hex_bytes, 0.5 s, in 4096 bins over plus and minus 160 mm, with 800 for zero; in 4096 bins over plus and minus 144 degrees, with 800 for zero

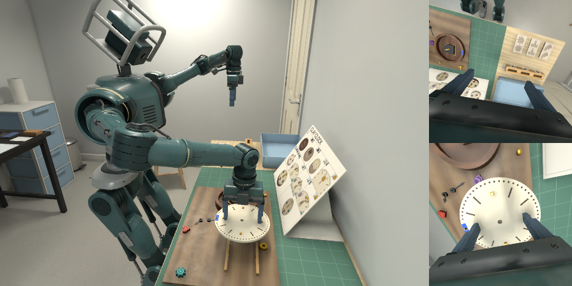R 81 505 610, 0 100 0, 99 0 -16, 92. L 82 262 1128, -1 100 0, 13 0 99, 110. Base. Camera 1420, 0 39 92, 100 1 0

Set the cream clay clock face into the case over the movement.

D776AC7B97FE7FDAA320E800800800800800800000800800800
